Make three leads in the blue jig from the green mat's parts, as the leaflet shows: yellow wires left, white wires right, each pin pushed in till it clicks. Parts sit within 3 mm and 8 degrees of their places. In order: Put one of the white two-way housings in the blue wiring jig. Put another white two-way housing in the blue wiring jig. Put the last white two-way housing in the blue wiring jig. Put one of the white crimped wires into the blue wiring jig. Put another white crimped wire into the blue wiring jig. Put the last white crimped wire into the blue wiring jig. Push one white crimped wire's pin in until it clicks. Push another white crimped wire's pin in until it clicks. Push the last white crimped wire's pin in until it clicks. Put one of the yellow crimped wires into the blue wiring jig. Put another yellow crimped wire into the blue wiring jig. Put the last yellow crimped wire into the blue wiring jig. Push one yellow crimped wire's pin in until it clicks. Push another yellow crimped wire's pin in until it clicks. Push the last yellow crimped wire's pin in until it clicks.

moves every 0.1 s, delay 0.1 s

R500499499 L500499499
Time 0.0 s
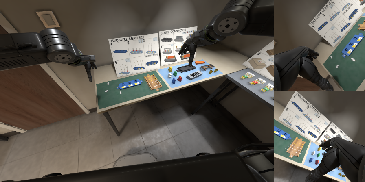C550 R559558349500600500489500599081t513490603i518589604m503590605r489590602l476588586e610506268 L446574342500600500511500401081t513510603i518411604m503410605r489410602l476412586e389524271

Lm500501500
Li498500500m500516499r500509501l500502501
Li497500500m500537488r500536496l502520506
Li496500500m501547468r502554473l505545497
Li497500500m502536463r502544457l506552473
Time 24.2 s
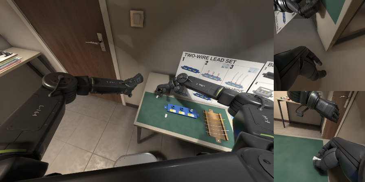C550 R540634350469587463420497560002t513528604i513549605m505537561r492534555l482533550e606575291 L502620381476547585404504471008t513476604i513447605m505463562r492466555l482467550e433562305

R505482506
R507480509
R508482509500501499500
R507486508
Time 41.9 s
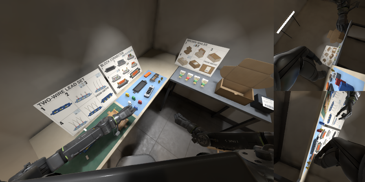C550 R575653320517546587403494522000t513533604i514543605m505537561r492534554l482533549e626570259 L489642325537558572430569481010t512477604i513445605m505463562r492466555l482467550e408616235

L414511491503461509500
L415515487499463514500
L417517482496465518500
L419519477493468521500
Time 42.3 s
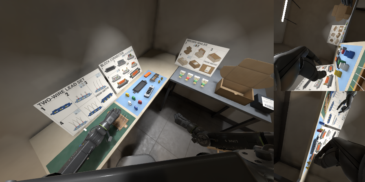C550 R574653321517546587403494522000t513533604i514543605m505537561r492534554l482533549e625570260 L463645322502559581434561456010t512477604i513445605m505463562r492466555l482467550e416618211

L421519472490470523500
L423519466488472525500
L426518462485474526500e505484464
L429517457482477527500
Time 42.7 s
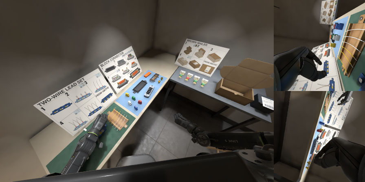C550 R574653321517546587403494522000t513533604i514543605m505537561r492534554l482533549e626570260 L441651314469563571437542435010t512477604i513445605m505463562r492466555l482467550e420615200

L434515456481480527500
L444516460482484524500
L457518468485488519500
L473521479490492512500
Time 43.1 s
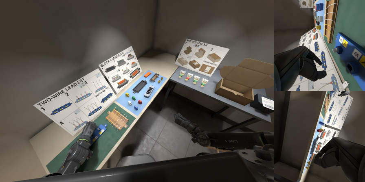C550 R575653321517546587403494522000t513533604i514543605m505537561r492534554l482533549e626570260 L421656301440562550445513418010t512477604i513445605m505463562r492466555l482467550e417609192

L485522488
L493517494
hold
L499504499
